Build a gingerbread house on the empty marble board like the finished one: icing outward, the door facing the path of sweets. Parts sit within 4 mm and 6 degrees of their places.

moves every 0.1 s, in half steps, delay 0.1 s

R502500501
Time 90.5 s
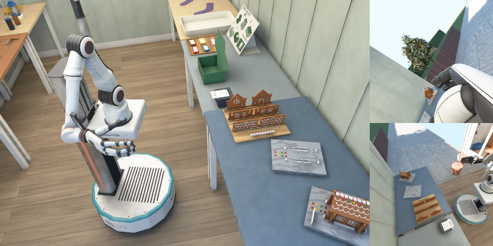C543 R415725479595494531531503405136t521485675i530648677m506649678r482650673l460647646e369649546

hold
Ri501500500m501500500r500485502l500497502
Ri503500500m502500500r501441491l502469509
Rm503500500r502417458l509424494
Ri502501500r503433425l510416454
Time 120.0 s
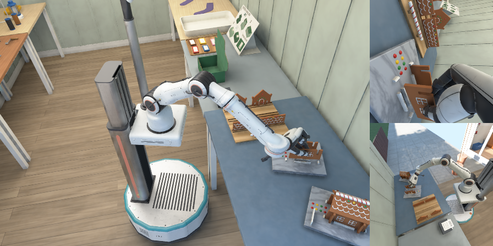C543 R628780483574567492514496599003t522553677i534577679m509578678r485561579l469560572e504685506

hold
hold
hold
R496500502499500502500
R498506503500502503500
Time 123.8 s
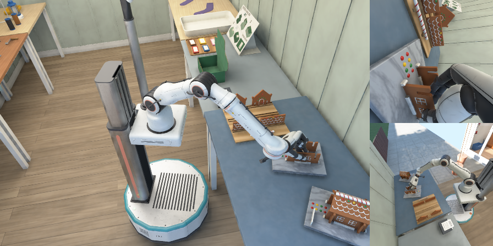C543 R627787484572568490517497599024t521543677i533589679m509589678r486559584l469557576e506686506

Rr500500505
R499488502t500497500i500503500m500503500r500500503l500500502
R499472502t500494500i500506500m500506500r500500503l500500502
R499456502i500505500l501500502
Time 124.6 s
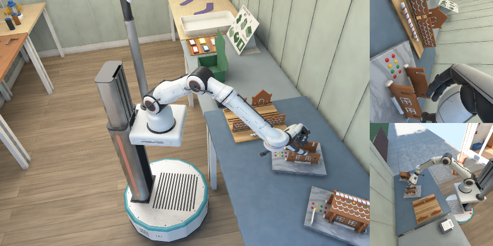C543 R626775487572568490517496599038t521537676i534596678m509596678r486557594l470556584e503681509

R470474588503498500500
R468476594504496501500
R468478594504494501500l501500500
R469480592502494501500
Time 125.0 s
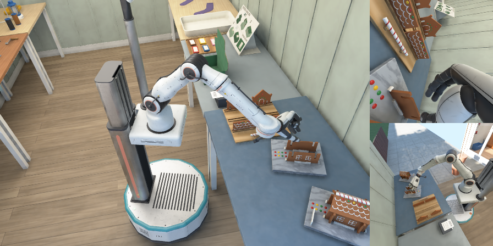C543 R621770506573568493516494599038t521537676i534596678m509596678r486557594l469555585e497670518

R468480597502492501500
R470480595502492501500
R468482594503492500500
R468484594501492498500
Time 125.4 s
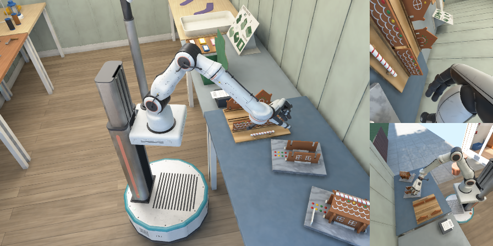C543 R614766527573569496511494599038t521537676i534596678m509596678r486557594l470555585e491662527

R468484594501490498500
R468484594501490498500
R466486593500488500500
R467486596500488500500
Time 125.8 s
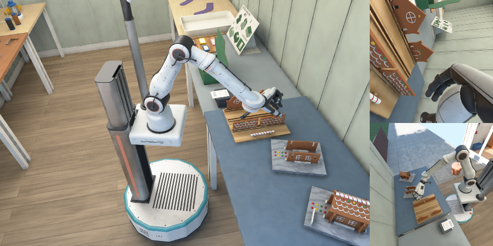C543 R607763547574568501505494600038t521537676i534596678m509596678r486557594l470555585e484656535

R468486594501488498500
R468488594501488496500
R466488593500488497500
R466490593500486497500
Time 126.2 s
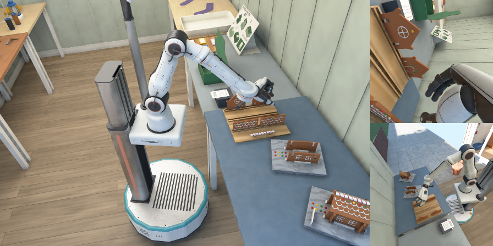C543 R601761569574567506497495600038t521537676i534596678m509596678r486557594l470555585e478653542

R466492593500486497500
R466494593501486496500
R466496593501486496500
R471502584501488498500
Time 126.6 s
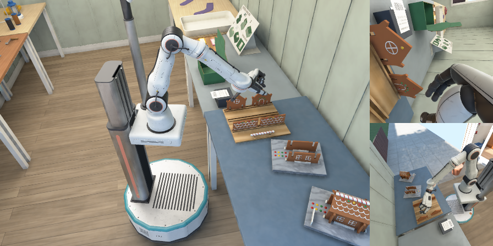C543 R594759590575565512487496599038t521537676i534596678m509596678r486557594l470555585e474651548

R478506561500490500500
R486506537
R493502515
R497498500
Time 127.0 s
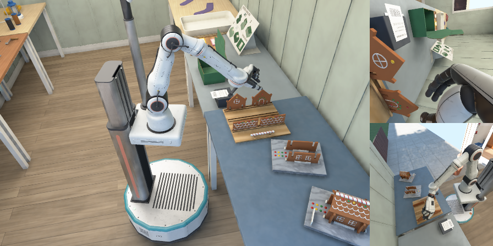C543 R590761602574565516482497598038t521537676i534596678m509596678r486557594l470555585e473650551

hold
hold
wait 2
R498498496
R499498494
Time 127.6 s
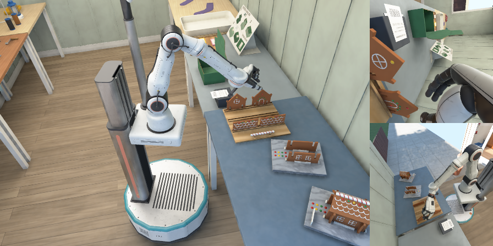C543 R590761602574565516482496598038t521537676i534596678m509596678r486557594l470555585e473651551

hold
hold
hold
R507516500t500504500i500495500m500494500
